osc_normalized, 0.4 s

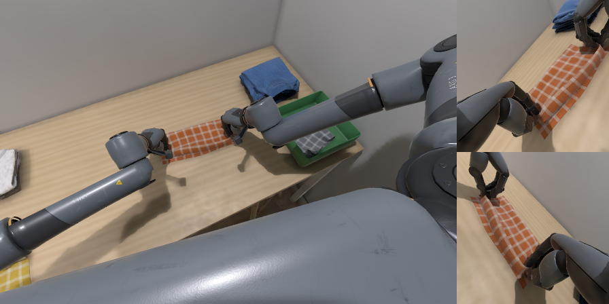R 489 -134 33, -4 -2 -100, 89 45 -4, 0, tips 17 42 121, 24 57 124, 6 54 123, -13 51 121. L 483 109 35, -5 -1 -100, -97 23 5, 0, tips 16 -44 121, 24 -57 124, 6 -56 124, -13 -52 121. Base. Camera 112 -17 661, 44 -12 -89, -26 -96 0

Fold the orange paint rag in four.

[-0.025, -0.016, 0.017, 0.007, -0.029, 0.001, 0.29, -0.018, -0.261, 0.068, 0.020, 0.197, 0.043, 0.000, 0.140, 0.022, -0.012, 0.137, 0.001, -0.038, -0.002, 0.022, 0.003, -0.044, -0.015, 0.30, -0.015, 0.266, 0.069, 0.013, -0.198, 0.043, 0.000, -0.128, 0.021, -0.008, -0.102, 0.005, 0.000, 0.000, 0.000]
